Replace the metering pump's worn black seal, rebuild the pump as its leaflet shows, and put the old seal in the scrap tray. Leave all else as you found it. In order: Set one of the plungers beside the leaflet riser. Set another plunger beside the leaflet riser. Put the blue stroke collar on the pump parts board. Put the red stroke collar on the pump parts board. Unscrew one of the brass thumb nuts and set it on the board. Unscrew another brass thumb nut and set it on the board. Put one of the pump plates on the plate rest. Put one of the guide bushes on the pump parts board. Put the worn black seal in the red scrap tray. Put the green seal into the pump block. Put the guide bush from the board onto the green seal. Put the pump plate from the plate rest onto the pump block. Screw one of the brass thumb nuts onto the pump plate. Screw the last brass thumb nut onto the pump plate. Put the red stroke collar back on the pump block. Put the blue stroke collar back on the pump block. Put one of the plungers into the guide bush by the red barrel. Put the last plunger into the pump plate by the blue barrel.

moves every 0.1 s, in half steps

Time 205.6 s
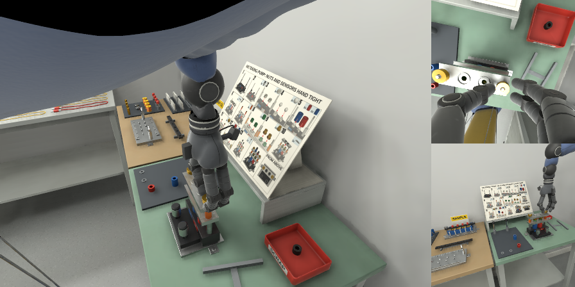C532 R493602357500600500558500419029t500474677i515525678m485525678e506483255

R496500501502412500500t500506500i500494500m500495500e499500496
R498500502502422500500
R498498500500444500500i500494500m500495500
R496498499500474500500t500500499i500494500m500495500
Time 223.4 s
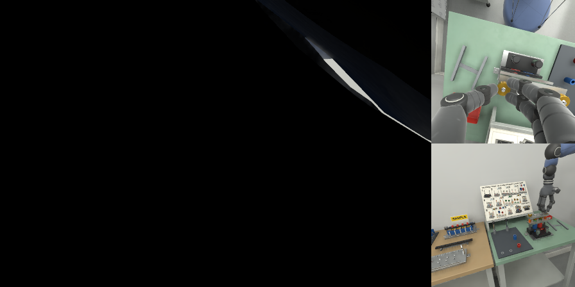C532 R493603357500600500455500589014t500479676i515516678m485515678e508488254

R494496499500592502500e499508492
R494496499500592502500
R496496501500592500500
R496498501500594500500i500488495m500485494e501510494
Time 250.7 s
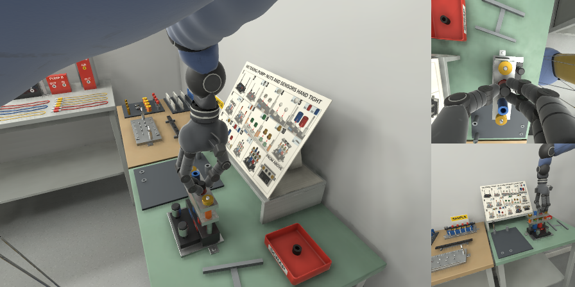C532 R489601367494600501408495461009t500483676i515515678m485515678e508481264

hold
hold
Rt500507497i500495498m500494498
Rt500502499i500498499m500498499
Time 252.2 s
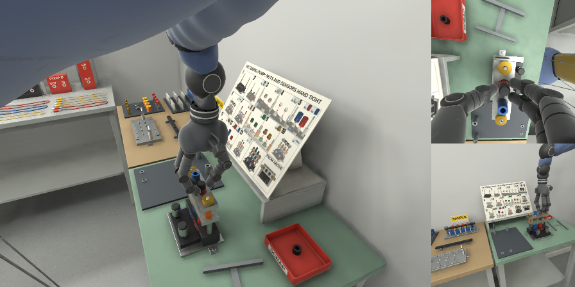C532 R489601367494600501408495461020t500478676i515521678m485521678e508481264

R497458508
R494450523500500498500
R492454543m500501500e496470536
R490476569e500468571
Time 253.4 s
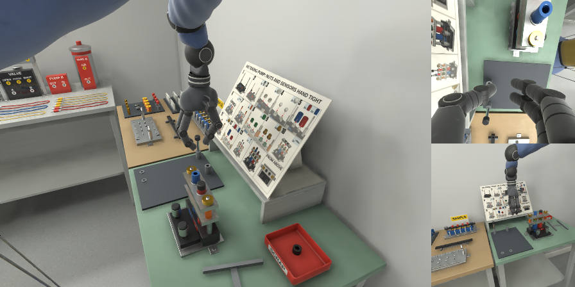C532 R484600415495600499408495461026t500475676i515523678m485524678e507473316

R487522601
R487522599502500498500e483518597
R487520597e477516598
R488518595500500498500
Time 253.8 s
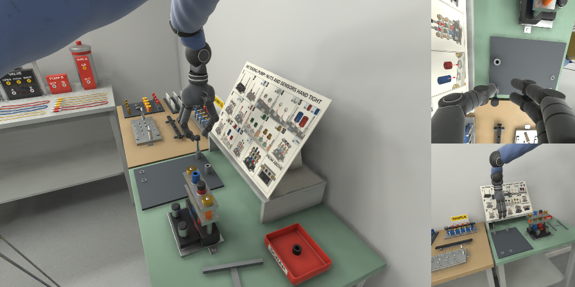C532 R481606440495600498408495461026t500475676i515523678m485524678e503476339

R489518589
R490514569
R493510543
R497502520
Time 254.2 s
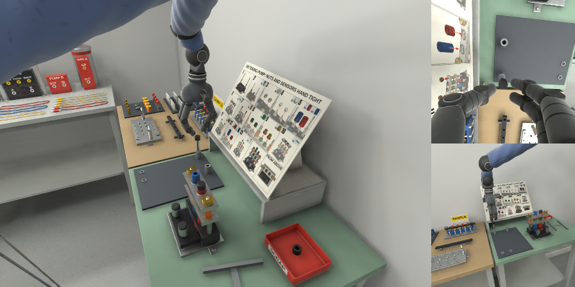C532 R480609454495600498408495461026t500475676i515523678m485524678e498480354

hold
hold
R496498499500500498500
R496502501
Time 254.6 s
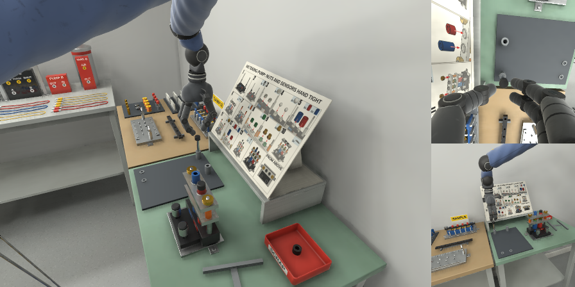C532 R480609454496600498408496461026t500475676i515523678m485524678e498480354

R496514501
R498528500t500504500i500496500m500495500
R498534498i500495500
R498530498t500504500i500495500m500495500
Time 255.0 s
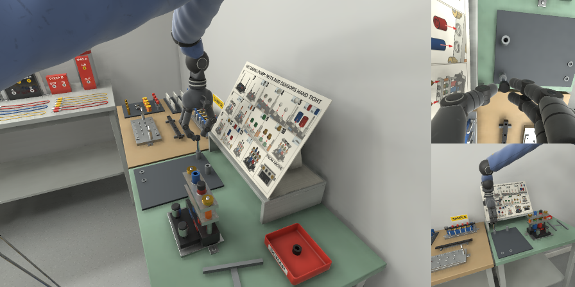C532 R480615454496600498408496461020t500478676i515521678m485520678e499484356

R496516499t500504500i500495500m500494500e501510506
Rt500504500i500495500m500495500
Rt500504500i500495500m500494500
Rt500501500i500499500m500499500
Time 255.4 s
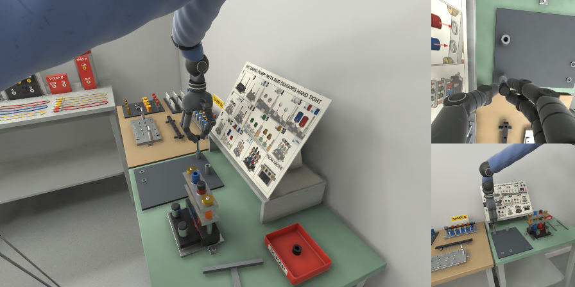C532 R480617454496600498408496461012t500481677i515516679m485515679e499485356

Rt500504498i500497498m500497498
Rt500508497i500495497m500494497
R498494500t500510496i500493497m500492497
R498478500
R496458499i500493498
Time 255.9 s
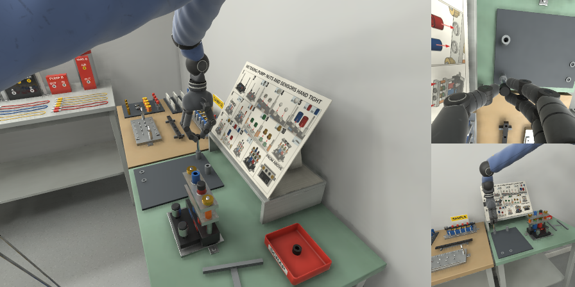C532 R480617454496600498408496461010t500483676i515515678m485514678e499484356

R496436499
R499418496
R499412480e493454468
R499416457e498450451
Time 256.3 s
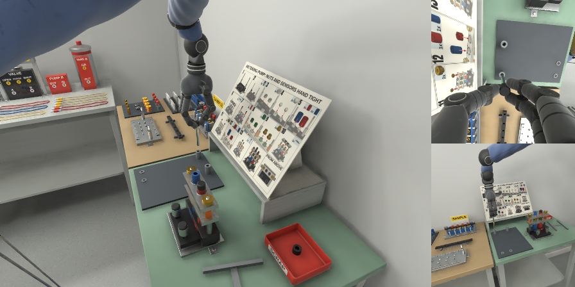C532 R480600452496600499408496461009t500483676i515515678m485514678e497475350

R501434433e508460432
R504450416e516472420
R504462407e519480412
R504466405e517482412
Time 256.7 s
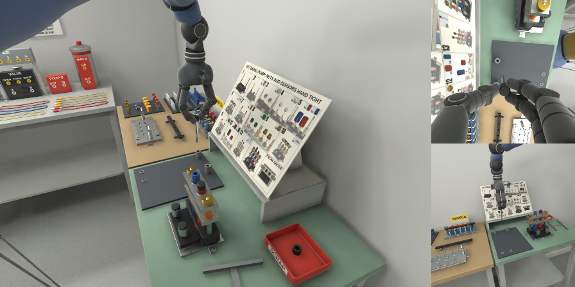C532 R481588434497600499408497461009t500483676i515515678m485514678e500466331

R502466405
R502466407
R502466405
R504466405e507490404
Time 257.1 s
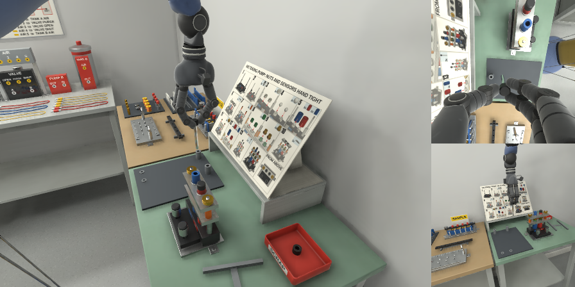C532 R483581413497600499408497461009t500483676i515515678m485514678e503463310

R502466405e501490403
R502466405e501496403
R504466405e499500402
R503468409e494500404
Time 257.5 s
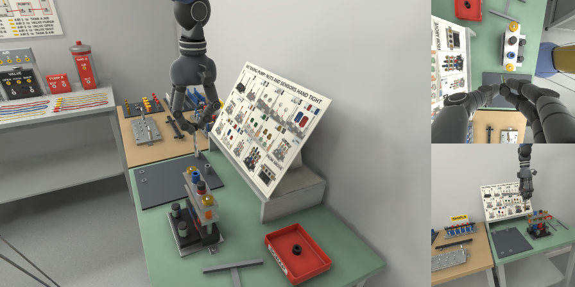C532 R484574392497600499408497461009t500483676i515515678m485514678e502461287

R501474421
R500482439
R500500464
R499514484
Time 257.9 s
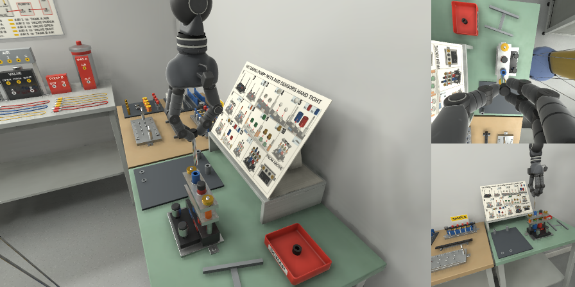C532 R485571378496600499408496461009t500483676i515515678m485514678e501463273

R499512496
R496502499
hold
hold
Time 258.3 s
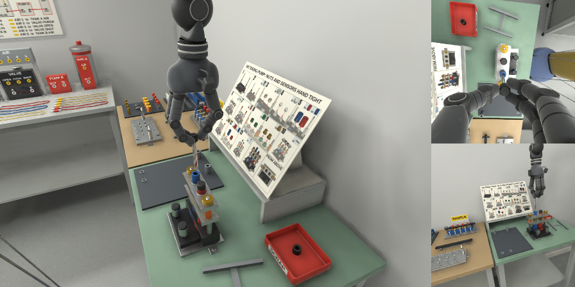C532 R485573377496600498408496461009t500483676i515515678m485514678e502464273

hold
R498498500
hold
R498498500
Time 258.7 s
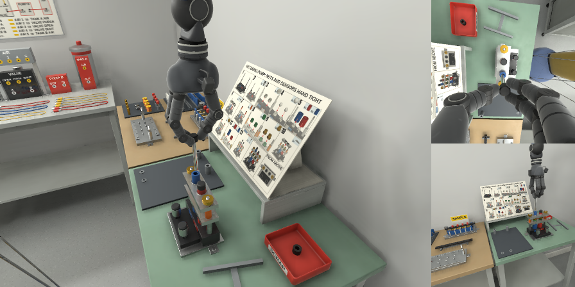C532 R485573377496600498408496461009t500483676i515515678m485514678e502464273

hold
hold
R494506497502500500500
R494516497504500503500
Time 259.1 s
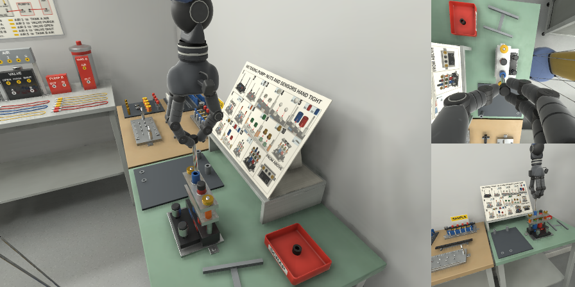C532 R485574377496600499408496461009t500483676i515515678m485514678e502465272

R496518497
R496516499
R496508501
hold
